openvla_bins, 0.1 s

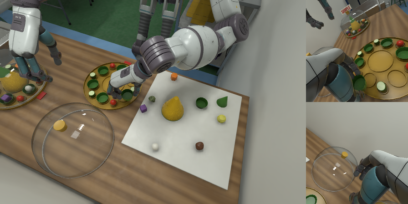R -326 -108 498, -3 50 87, -27 83 -49, 48, tips 21 24 153, 34 92 155, 9 92 154. L -110 -36 649, -3 50 86, 100 -5 6, 44, tips 21 -24 153, 33 -89 154, 8 -88 154. Base. Camera 624, 3 -50 -87

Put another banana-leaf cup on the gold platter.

128 128 128 128 128 128 103 128 128 128 128 128 128 128 128 128 123 126 135 128 133 136 61 128 128 128 128 128 128 128 128 128 128 128 128
